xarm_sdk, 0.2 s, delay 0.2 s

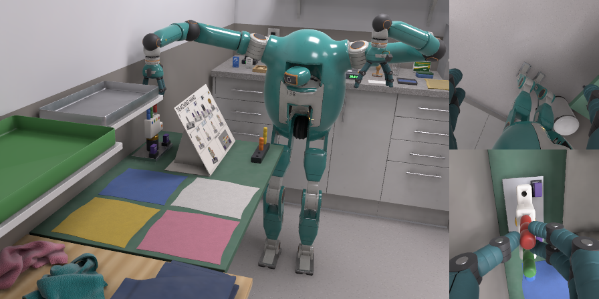R 451 -595 239, -1 2 -100, 3 100 2, 7, tips 0 -12 145, 12 13 147, -12 12 146. L 340 296 354, 0 0 -100, 50 -87 0, 126, tips 0 75 145, 12 -74 147, -12 -74 147. Base. Camera 2300 161 776, -91 -22 -36, -24 97 3
right.set_servo_cartesian([450.7, -595.4, 238.5, 179.0, -0.7, 178.4])
right.set_gripper_position(47)
right.move_thumb(0.0, -11.7, 145.5)
right.move_index(11.5, 12.6, 146.8)
right.move_middle(-11.5, 12.3, 146.0)
left.set_servo_cartesian([339.9, 296.2, 353.5, -179.8, 0.0, 30.0])
left.set_gripper_position(850)
left.move_thumb(0.0, 75.1, 145.4)
left.move_index(11.5, -74.0, 146.6)
left.move_middle(-11.5, -74.0, 146.6)
base.move(0.0, 0.0, 0.0)

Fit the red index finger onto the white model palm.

right.set_servo_cartesian([450.7, -595.3, 231.8, 179.0, -0.7, 178.4])
right.set_gripper_position(0)
right.move_thumb(0.0, -6.3, 143.4)
right.move_index(11.5, 5.8, 144.7)
right.move_middle(-11.5, 9.2, 144.8)
